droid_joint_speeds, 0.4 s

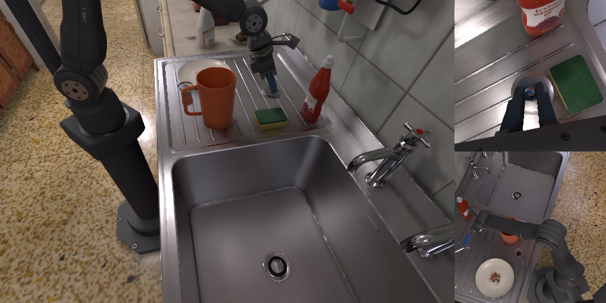R joints -40 28 90 -3 38 5, 485 377 364, 32 23 -92, 60 -80 1, 19. Camera 749 -236 802, -38 52 -77, 80 60 1

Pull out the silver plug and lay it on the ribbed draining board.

[-0.07, 0.08, 0.25, 0.08, -0.42, -0.16, 1.00]
